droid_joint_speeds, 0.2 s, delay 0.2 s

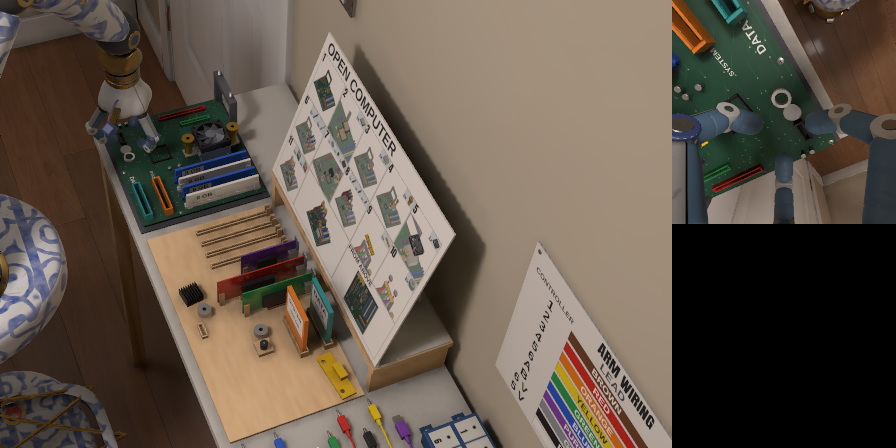R joints -37 34 -1 112 0 34 -81, 407 252 42, 0 0 -100, -46 89 0, 43, tips 0 -29 132, 25 15 133, -26 15 133. Torso joints 522. Base. Camera 121 -1083 1516, 29 55 -78, 91 -40 6

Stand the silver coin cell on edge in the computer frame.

[0.03, 0.02, 0.02, 0.00, -0.02, -0.01, -0.06, 0.70, 0.000, 0.000, 0.000, 0.000, 0.000, 0.000, 0.000, 0.000, 0.000, 0.000, 0.000, 0.000, 0.00]
